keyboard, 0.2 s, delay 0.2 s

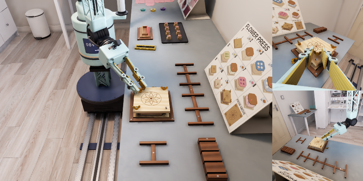R -15 602 723, 57 41 -71, -78 0 -62, 31. Base. Camera 674, -3 65 76, 100 4 0

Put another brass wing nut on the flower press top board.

> z11
